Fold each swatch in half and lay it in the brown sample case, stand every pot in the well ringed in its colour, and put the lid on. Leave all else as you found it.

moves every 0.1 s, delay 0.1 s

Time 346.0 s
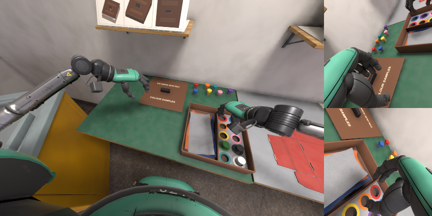C551 R569608317511599512474492596044t515517624i524576625m507576625r490540566l478539559e627537233 L475584339523597511413526459050t515486624i521421626m504421625r487421622l472418609e383563265 E508546

B506506567
B505506557
B504505544
B503503529
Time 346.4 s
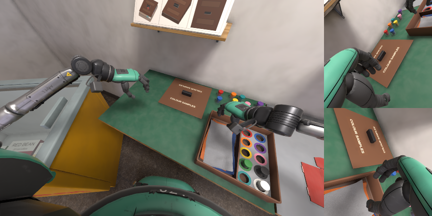C551 R569608317511599511474492596044t515517624i524576625m507576625r490540566l478539559e627537231 L475584339524597511413526459050t515486624i521421626m504421625r487421622l472418609e383563266 E508546

B502501513
hold
hold
hold
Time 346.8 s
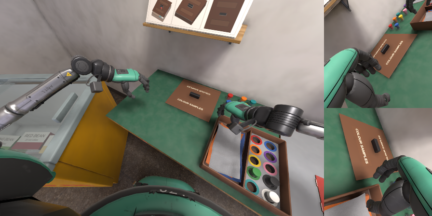C551 R569608317511599511474492596044t515517624i524576625m507576625r490540566l478539559e627537229 L475584339523597511413526459050t515486624i521421626m504421625r487421622l472418609e384563268 E508546

hold
hold
hold
hold
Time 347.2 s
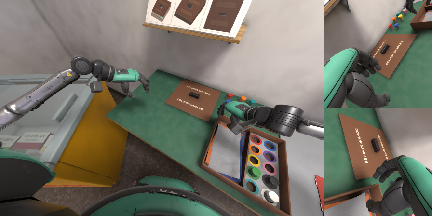C551 R569608317511599512474492596044t515517624i524576625m507576625r490540566l478539559e627537229 L475584339523597511413526459050t515486624i521421626m504421625r487421622l472418609e384563268 E508546

E498500
E481501
E452503
E417504
E391506
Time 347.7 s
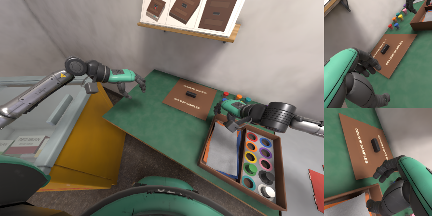C551 R564608321510599512469492595044t515517624i524576625m507576625r490540566l478539559e627537237 L469583338523597512415526454050t515486624i521421626m504421625r487421622l472418609e382563261 E505546

E381506
E393506
E423504
hold
